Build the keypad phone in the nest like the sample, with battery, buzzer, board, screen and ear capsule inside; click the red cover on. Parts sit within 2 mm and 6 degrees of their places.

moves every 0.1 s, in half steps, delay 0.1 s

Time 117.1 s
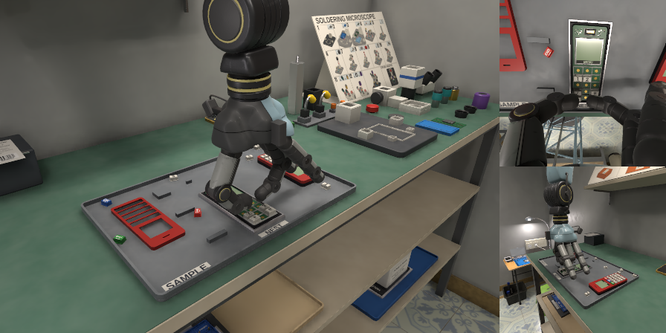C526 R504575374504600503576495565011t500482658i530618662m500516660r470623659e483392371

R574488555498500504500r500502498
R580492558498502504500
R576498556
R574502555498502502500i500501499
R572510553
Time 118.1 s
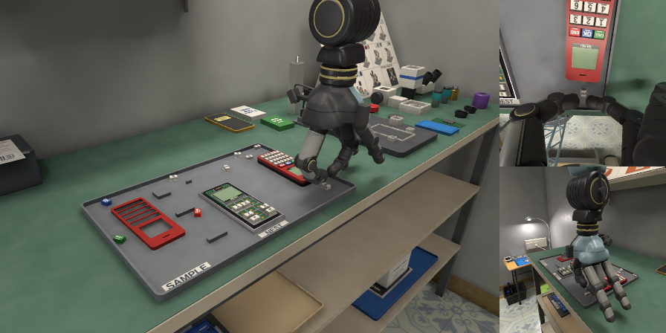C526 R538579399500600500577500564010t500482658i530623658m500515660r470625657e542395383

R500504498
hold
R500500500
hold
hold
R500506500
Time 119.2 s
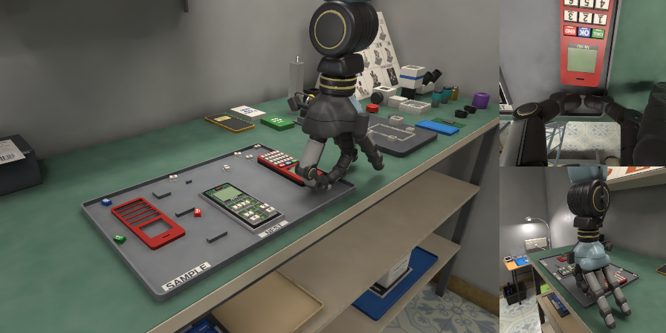C526 R538583399500600500577500563003t500486658i530622659m500512660r470625657e543399384

Rt500500499i500501499m500498499r500498502
Rr500496504
Rt500501499i500499500m500497499r500495504
R498496498r500498502
R498472498m500498499
R500444500500498500500i500503497r500502498
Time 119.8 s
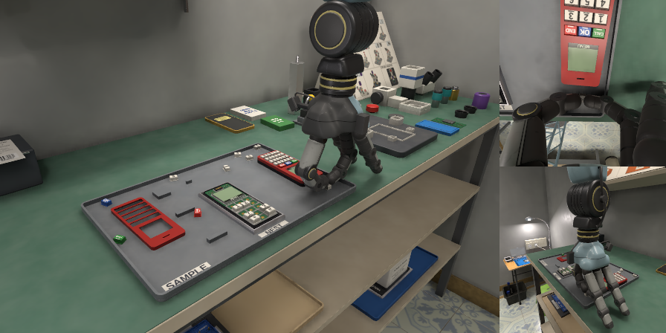C526 R538582399500600500577500563003t500486658i530618663m500512661r470619662e542398384

R496428500500492500500
R487430492498482500500i500505496
R468438484498460500500r500498501
R452446478498440502500
R443462473496426501500
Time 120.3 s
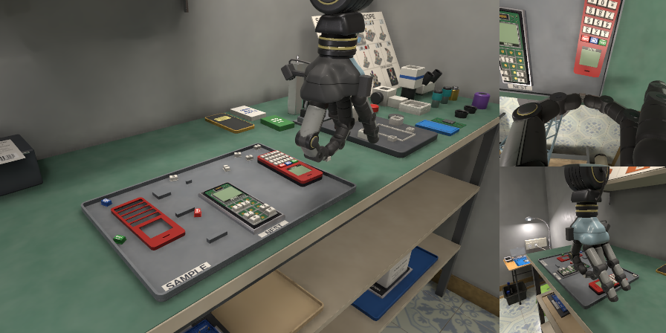C526 R535566398500600500566500575003t500486658i530618663m500512661r470620661e542382380

R441478471496420500500e487482494
R437490470496420500500
R435498472496420502500
R437506470496420502500
R439514470498422500500e461516505
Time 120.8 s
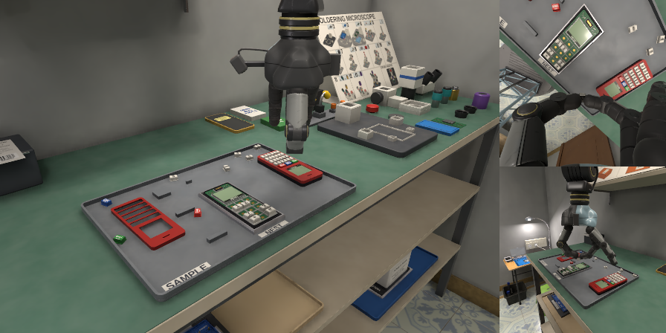C526 R518560390501600497498503600003t500486658i530620662m500512661r470618662e536377378

R441524471498426500500e453526506
R445532473498432500500e451536508
R464540482498452498500e455540509
R481546492500474498500
R491552495500490500500
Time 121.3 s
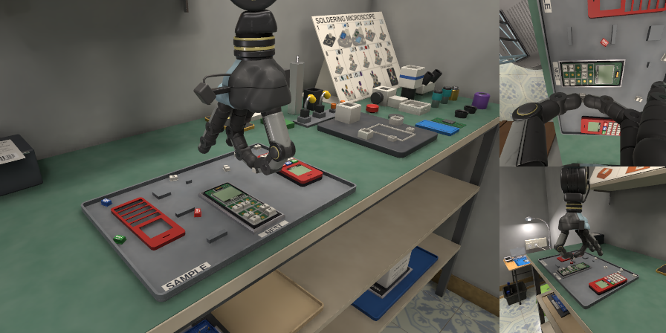C526 R504567383504600496438505579003t500486658i530620662m500512661r470618662e525384380

R496552500
R502542500
R502526502500500500500e494524503
R500512502e504512502
hold
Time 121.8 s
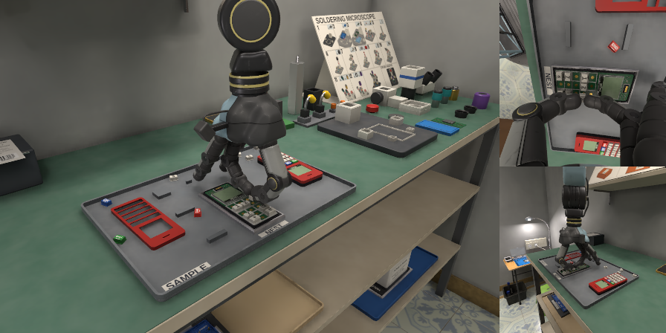C526 R503579383504600496435506575003t500486658i530620662m500512661r470618662e518395382

hold
hold
hold
hold
R498502500
R496506500
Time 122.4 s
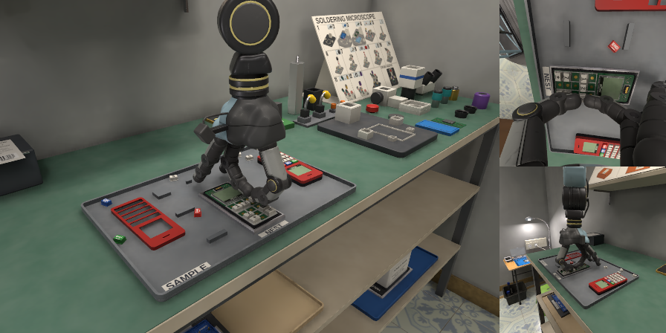C526 R503579383504600496435506576003t500486658i530620662m500512661r470618662e518396382

R496506500
R498504500t500501500i500501499
R500502500t500501500m500499500
Rt500499500i500501500m500501500
Ri500501499
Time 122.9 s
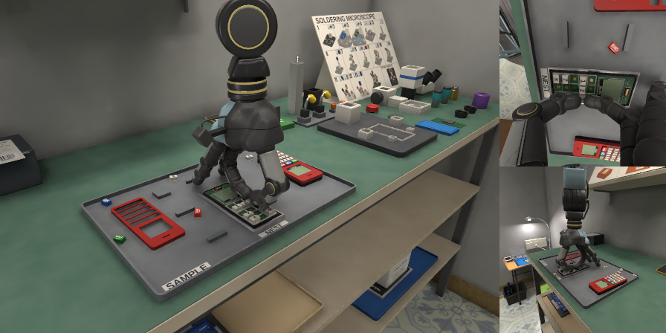C526 R502581383504600496435506576003t500485659i530619662m500511660r470618662e517397382

Rt500498500m500502500
Rt500497500i500503498m500503500r500502498
Rt500498500i500504497r500505497
Ri500504497r500505496
Rr500504497
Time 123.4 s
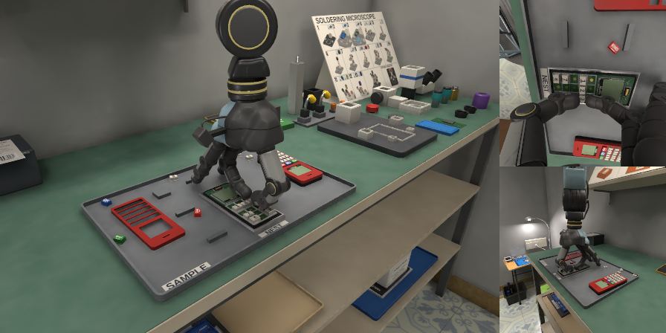C526 R502581383504600496435506576008t500483658i530622659m500514661r470621660e517397382

hold
R500498500t500499500m500501500
R500490500t500496500i500502498m500504500r500501499
R500482502i500503497
R499476510500494500500
R497476522502484502500i500504496
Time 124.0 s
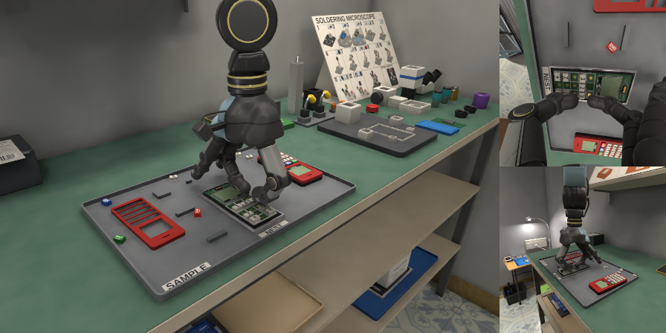C526 R502578383504600496434506575014t500480658i530622660m500518661r470624657e518395382

R494478546503468504500
R492482566505456505500
R491486573503452506500e586516508
R491492573503450508500e596526508
R493494572503452508500e588532505
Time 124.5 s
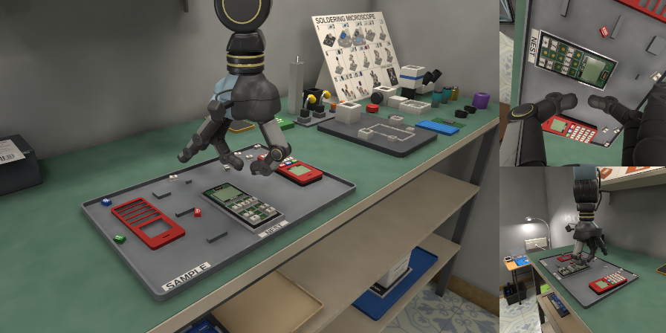C526 R500573398500600499412501548016t500479658i530622659m500519661r470624657e532394383

R490496567503452508500e580538502
R490500567503452508500e587550498
R492504568503454508500e579562498
R494504568503456508500e563558496
R492508566501456508500e547564496
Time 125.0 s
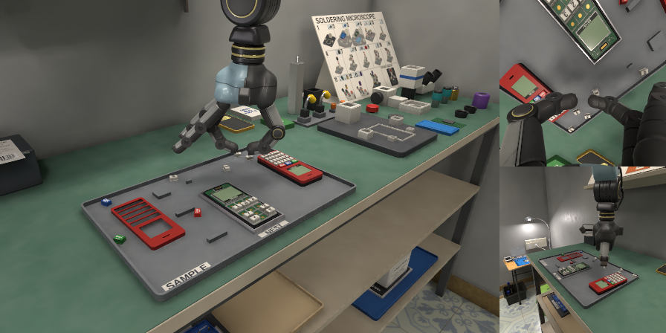C526 R498573417493600500400493505016t500479658i530622660m500519661r470624657e556406383

R490514565501456506500e539572495
R490516565501456506500
R493518558499460506500
R495526542499470506500
R497528524502484504500
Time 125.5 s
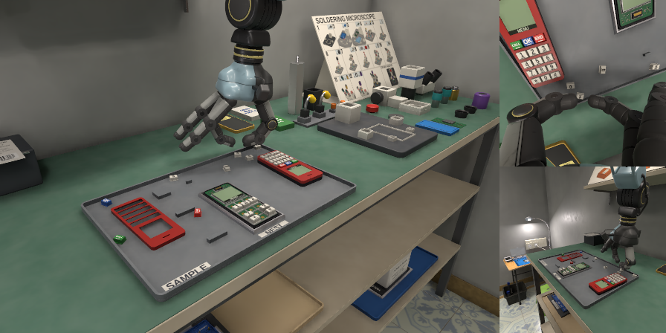C526 R495577433488599494407487466016t500479658i530622660m500519661r470624657e565426382

R499518510502494502500
R498506502
hold
hold
R500500500
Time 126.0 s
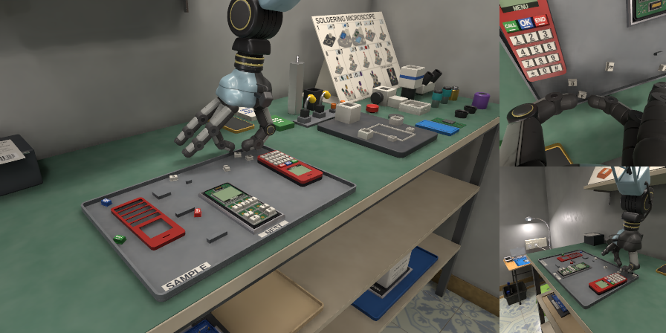C526 R495580435487599494409486462016t500479658i530622660m500519661r470624657e564432381

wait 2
R500506500
R502512500t500503500i500503497m500497500
R502512500t500506500m500494500
R500508500t500503499m500497499
Ri500502498r500498502
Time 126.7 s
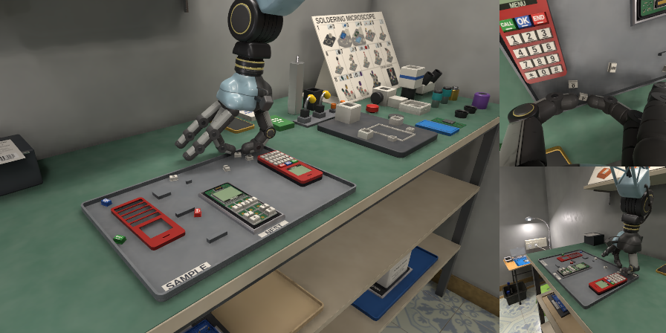C526 R495583435487599494409486462012t500481658i530621660m500516661r470624657e564434381

R500500500i500504497m500498500r500501500
Rt500499500m500499500
Ri500502498m500498499r500498502
Rt500501500i500499501
Rt500501500i500496503
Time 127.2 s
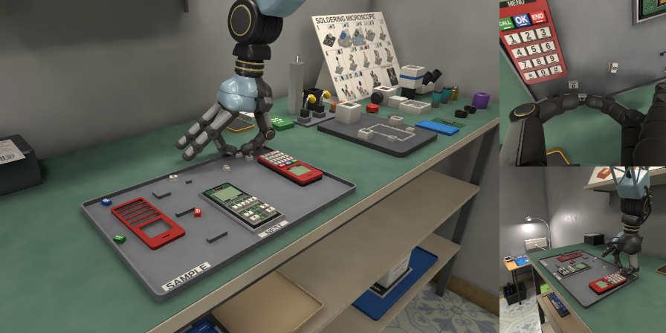C526 R495583435487599494409486462008t500482658i530624658m500514660r470624658e564434381

R500494500i500496503m500499500r500498501
R500488498i500498502
R501474490500498498500i500498502
R501460476500496498500r500498502e518458498
R503458446500492498500i500499500m500498499
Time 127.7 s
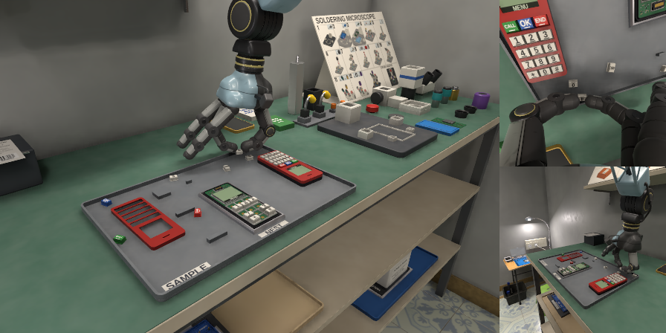C526 R495580435487599495409486461008t500483658i530620661m500514660r470620660e564431382

R506464418500488498500i500501499
R504476400500486498500i500500499
R503484394500484498500i500499501e504442498
R505494390500484498500r500501499e500452498
R505498390500484498500e488456501
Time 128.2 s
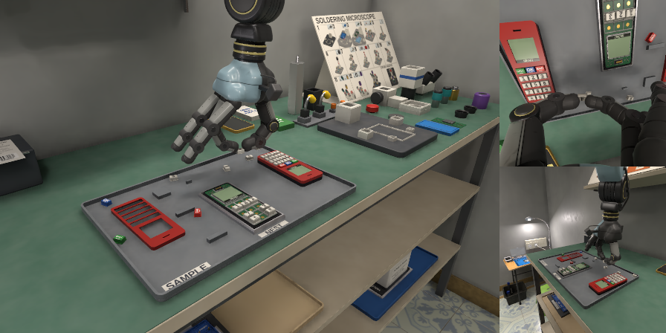C526 R496572413490599495413489451008t500482658i530618662m500514660r470619662e568413381

R505504392498482498500e477466503
R503508394498482498500r500499501e471476505
R504514398500486498500e473488505
R505518406500486498500e481504504
R504522432500490498500r500501499
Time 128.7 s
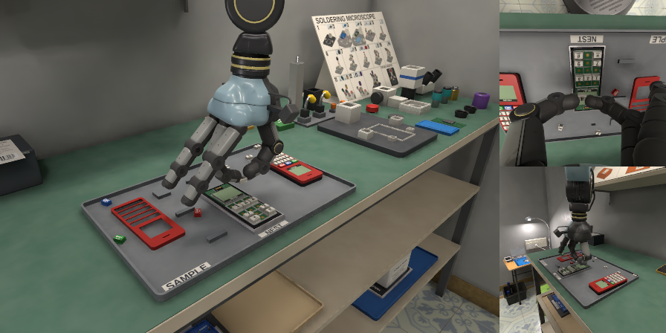C526 R498573384492600495421491439008t500482658i530618663m500514660r470619662e562405382

R503524462
R502520486498498500500
R500514496r500499500
R498506500
R498504500
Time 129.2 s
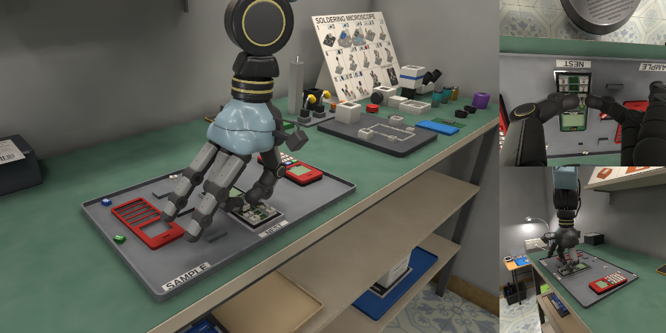C526 R499579374493600494425491435008t500482658i530618663m500514660r470619662e560409383

hold
hold
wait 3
R500502500
R498506500
hold
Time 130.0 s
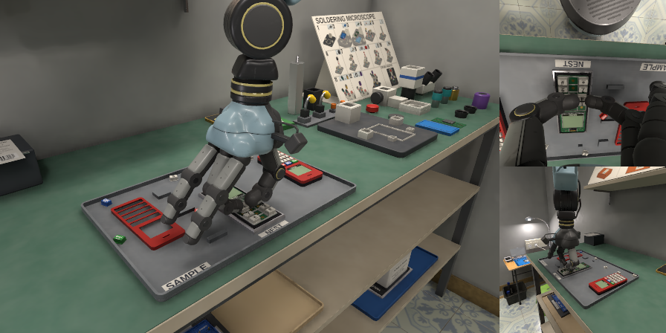C526 R499580374493600494425491435008t500482658i530618663m500514660r470618662e560410383

R498504500m500499500
hold
R500500498t500499500m500501500
hold
Rt500498500m500502500
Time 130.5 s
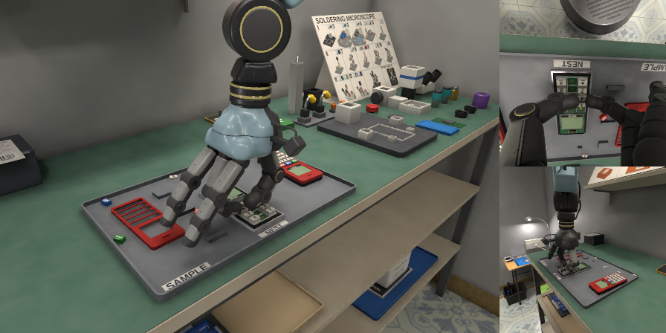C526 R498580374493600494425491435008t500482658i530618663m500514660r470618662e560411383

Rt500496500i500503497m500504500r500503498
Rt500497500i500505496m500504500r500505496
Ri500506495r500505496
Rr500504497
Ri500502498
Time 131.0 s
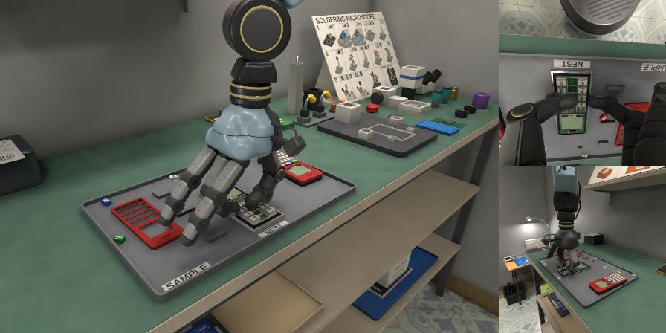C526 R498580374493600494425491435016t500479658i530623658m500518660r470623658e560410383

hold
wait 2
R500494500
R498488500
R490482497500508500500e510494497
R479476491500518500500e519498496
